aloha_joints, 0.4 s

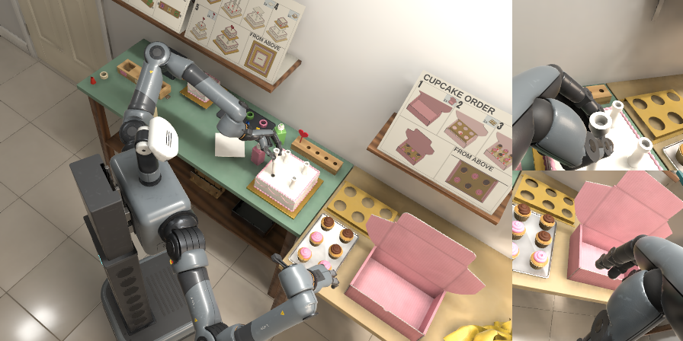R joints -20 68 71 104 -95 106 170, 330 -509 318, 0 0 -100, 100 0 0, 96, tips 17 -13 122, 29 106 123, 6 107 125, -18 107 121. L joints 110 74 -101 122 -127 36 -47, 546 13 212, 22 -71 -67, -96 -29 0, 10, tips 17 -33 124, 25 -58 124, 6 -61 125, -13 -42 56. Torso joints 574. Base. Camera -193 -824 1632, 36 46 -81, 86 -50 10
[1.926, 1.293, -1.769, 2.133, -2.213, 0.625, -0.817, 0.10, 0.017, -0.033, 0.124, 0.025, -0.058, 0.124, 0.006, -0.061, 0.125, -0.013, -0.042, 0.056, -0.342, 1.184, 1.238, 1.813, -1.655, 1.852, 2.964, 1.00, 0.017, -0.013, 0.122, 0.029, 0.106, 0.123, 0.006, 0.107, 0.125, -0.018, 0.107, 0.121, 0.574, 0.000, 0.000, 0.000]

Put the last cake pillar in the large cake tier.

[1.921, 1.229, -1.761, 2.139, -2.258, 0.715, -0.794, 0.00, 0.018, -0.044, 0.121, 0.024, -0.054, 0.123, 0.006, -0.055, 0.123, -0.013, -0.042, 0.056, -0.342, 1.185, 1.239, 1.816, -1.654, 1.853, 2.967, 1.00, 0.017, -0.013, 0.122, 0.029, 0.106, 0.124, 0.006, 0.107, 0.125, -0.018, 0.107, 0.121, 0.574, 0.000, 0.000, 0.000]
